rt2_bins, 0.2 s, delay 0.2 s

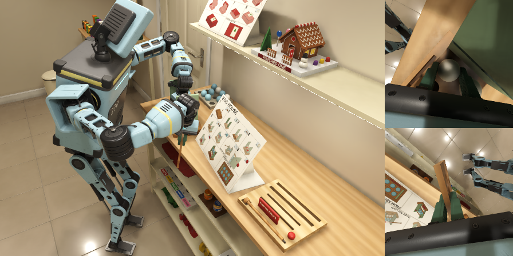R 456 -215 216, -14 11 -98, -99 -7 13, 9. L 343 271 87, -27 21 -94, 62 78 0, 42. Base. Camera 630 -1193 999, -11 81 -58, 99 14 1

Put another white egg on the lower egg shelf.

0 128 128 128 128 128 128 255 128 129 127 128 128 128 166 128 128 128
